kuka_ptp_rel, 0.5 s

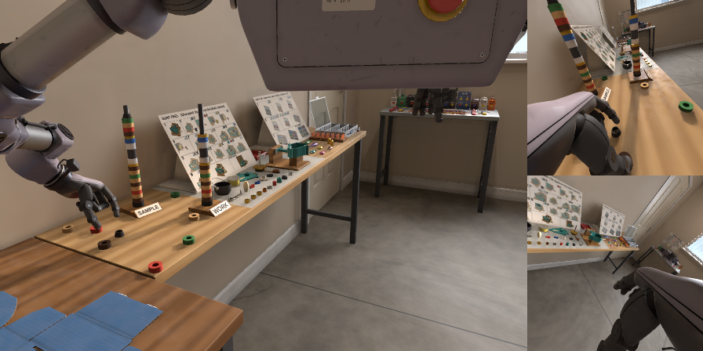R joints -39 132 134 18 -36 119, 465 -290 305, 0 0 -100, 100 0 0, 96, tips 15 -12 123, 26 105 124, 5 106 125, -16 106 122, -40 102 103. L joints -13 60 83 97 -48 -26, 388 525 71, -9 -36 -93, -99 17 4, 35, tips 15 -12 124, 24 -81 126, 5 -44 74, -11 -40 66, -27 -38 60. Torso joints 518. Base. Camera -470 116 445, 95 1 -30, 0 -100 -2

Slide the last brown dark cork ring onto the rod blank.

L: PTP_REL {A1 0.34, A2 -1.87, A3 -4.87, A4 2.19, A5 -0.69, A6 -6.18}
